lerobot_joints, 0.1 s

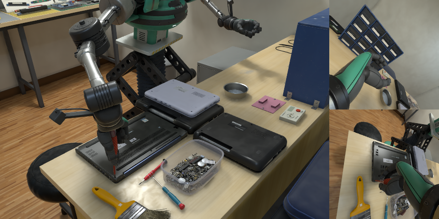R joints 35 73 -17 47 -100 111 7, 323 -669 86, 21 -8 -97, -71 68 -21, 10, tips 15 33 124, 24 58 125, 6 56 124, -10 44 56, -22 42 50. L joints -66 59 31 137 41 22 95, 363 212 207, 37 -93 -2, -93 -36 -3, 42, tips 15 -18 124, 23 -75 126, 6 -75 125, -10 -40 66, -21 -39 60. Torso joints 228. Base. Camera 764 -1092 584, -47 72 -51, 84 54 -2
{"right_j1.pos": 34.6, "right_j2.pos": 73.1, "right_j3.pos": -17.1, "right_j4.pos": 46.9, "right_j5.pos": -100.0, "right_j6.pos": 111.3, "right_j7.pos": 6.6, "right_grip.pos": 10, "right_thumb_x.pos": 15.3, "right_thumb_y.pos": 32.6, "right_thumb_z.pos": 123.9, "right_index_x.pos": 23.6, "right_index_y.pos": 58.2, "right_index_z.pos": 125.1, "right_middle_x.pos": 6.0, "right_middle_y.pos": 56.4, "right_middle_z.pos": 124.3, "right_ring_x.pos": -10.0, "right_ring_y.pos": 43.8, "right_ring_z.pos": 55.9, "right_little_x.pos": -21.6, "right_little_y.pos": 42.3, "right_little_z.pos": 50.5, "left_j1.pos": -66.2, "left_j2.pos": 58.6, "left_j3.pos": 31.2, "left_j4.pos": 137.5, "left_j5.pos": 41.2, "left_j6.pos": 22.2, "left_j7.pos": 94.7, "left_grip.pos": 44, "left_thumb_x.pos": 14.5, "left_thumb_y.pos": -18.1, "left_thumb_z.pos": 124.5, "left_index_x.pos": 23.2, "left_index_y.pos": -74.8, "left_index_z.pos": 125.6, "left_middle_x.pos": 5.9, "left_middle_y.pos": -74.9, "left_middle_z.pos": 125.4, "left_ring_x.pos": -10.2, "left_ring_y.pos": -40.4, "left_ring_z.pos": 66.1, "left_little_x.pos": -21.4, "left_little_y.pos": -38.8, "left_little_z.pos": 59.6, "t1.pos": 228.2, "forward.pos": 0.0, "left.pos": 0.0, "turn_left.pos": 0.0}

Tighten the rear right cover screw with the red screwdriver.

{"right_j1.pos": 34.3, "right_j2.pos": 72.9, "right_j3.pos": -17.0, "right_j4.pos": 46.6, "right_j5.pos": -99.8, "right_j6.pos": 110.8, "right_j7.pos": 7.2, "right_grip.pos": 1, "right_thumb_x.pos": 16.7, "right_thumb_y.pos": 53.4, "right_thumb_z.pos": 116.2, "right_index_x.pos": 21.4, "right_index_y.pos": 47.9, "right_index_z.pos": 121.2, "right_middle_x.pos": 5.8, "right_middle_y.pos": 50.3, "right_middle_z.pos": 121.5, "right_ring_x.pos": -9.9, "right_ring_y.pos": 43.6, "right_ring_z.pos": 55.7, "right_little_x.pos": -21.2, "right_little_y.pos": 42.4, "right_little_z.pos": 50.5, "left_j1.pos": -65.9, "left_j2.pos": 58.6, "left_j3.pos": 31.1, "left_j4.pos": 137.6, "left_j5.pos": 41.3, "left_j6.pos": 22.0, "left_j7.pos": 94.5, "left_grip.pos": 44, "left_thumb_x.pos": 14.6, "left_thumb_y.pos": -18.2, "left_thumb_z.pos": 124.5, "left_index_x.pos": 23.2, "left_index_y.pos": -74.9, "left_index_z.pos": 125.5, "left_middle_x.pos": 5.9, "left_middle_y.pos": -75.0, "left_middle_z.pos": 125.4, "left_ring_x.pos": -10.2, "left_ring_y.pos": -40.5, "left_ring_z.pos": 65.6, "left_little_x.pos": -21.1, "left_little_y.pos": -38.8, "left_little_z.pos": 59.6, "t1.pos": 228.0, "forward.pos": 0.0, "left.pos": 0.0, "turn_left.pos": 0.0}
